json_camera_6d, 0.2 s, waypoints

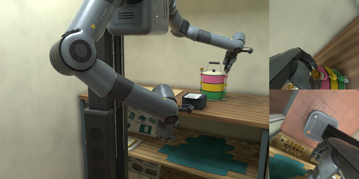R 161 162 935, 46 17 87, -37 93 1, 35, tips 17 21 124, 26 72 125, 6 73 124, -15 73 121. L 598 -127 1496, -28 92 29, -32 20 -93, 30, tips 17 -24 123, 26 -70 125, 6 -70 124, -13 -40 67. Base. Camera 1244, -1 -98 -21
{"right": {"position": [0.161, 0.162, 0.935], "rotation": [0.806, 0.327, -0.494, -0.368, 0.930, 0.014], "gripper": 0.035, "thumb": [0.017, 0.021, 0.124], "index": [0.026, 0.072, 0.125], "middle": [0.006, 0.073, 0.124], "ring": [-0.015, 0.073, 0.121]}, "left": {"position": [0.598, -0.127, 1.496], "rotation": [0.907, 0.348, -0.237, -0.317, 0.195, -0.928], "gripper": 0.030, "thumb": [0.017, -0.024, 0.123], "index": [0.026, -0.070, 0.125], "middle": [0.006, -0.070, 0.124], "ring": [-0.013, -0.040, 0.067]}, "base": [0.000, 0.000, 0.000]}

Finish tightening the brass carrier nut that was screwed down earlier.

{"right": {"position": [0.161, 0.161, 0.934], "rotation": [0.807, 0.329, -0.491, -0.370, 0.929, 0.013], "gripper": 0.035, "thumb": [0.017, 0.022, 0.124], "index": [0.026, 0.072, 0.125], "middle": [0.006, 0.072, 0.125], "ring": [-0.015, 0.073, 0.121]}, "left": {"position": [0.597, -0.127, 1.497], "rotation": [0.910, 0.344, -0.232, -0.311, 0.195, -0.930], "gripper": 0.020, "thumb": [0.017, -0.029, 0.123], "index": [0.026, -0.065, 0.125], "middle": [0.006, -0.065, 0.124], "ring": [-0.013, -0.041, 0.066]}, "base": [0.000, 0.000, -0.001]}
